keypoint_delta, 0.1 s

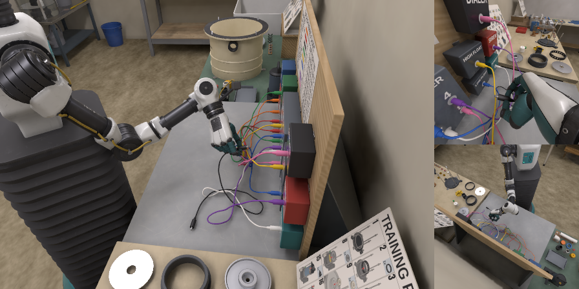R 44 639 725, 54 84 -6, -14 1 -99, 2, tips 17 34 106, 19 56 109, 7 45 63, -10 43 55, -23 42 51. Base. Camera 1583, -3 64 77, 100 5 0

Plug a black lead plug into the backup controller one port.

R501500500499501495500501504t501509495i502488493m500500500r500500500l500500500 B526546476
